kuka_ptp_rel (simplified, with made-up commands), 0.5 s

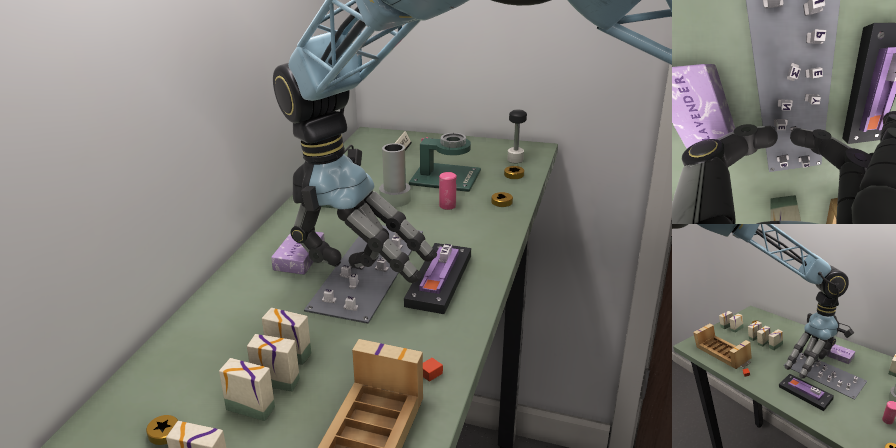R joints -5 58 -46 88 43 60 146, 710 -296 30, -12 4 -99, -93 35 13, 15, tips 0 -20 158, 30 124 157, 0 18 160, -30 124 157. Torso joints 520. Camera 563 624 606, 15 -87 -48, -99 -13 -7

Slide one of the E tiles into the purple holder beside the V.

PTP_REL {A1 0.53, A2 0.67, A3 0.55, A4 0.04, A5 0.99, A6 -0.79, A7 0.21}
GRIP(15.3)
